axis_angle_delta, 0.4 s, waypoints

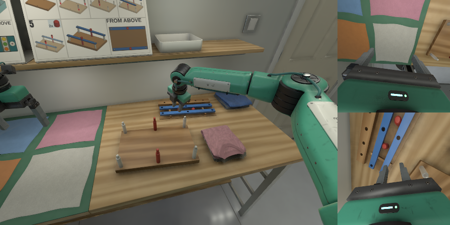R 742 -125 89, 26 0 -96, -78 -59 -21, 34. L 528 403 220, 0 0 -100, 1 -100 0, 110. Base. Head -7 38. Camera 141 -9 528, 78 -9 -61, -12 -99 0

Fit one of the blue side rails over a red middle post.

right position: 1.8 -3.6 -2.4; rotation: 0.19 0.36 -0.91 18.4
left position: 0.0 0.0 0.0
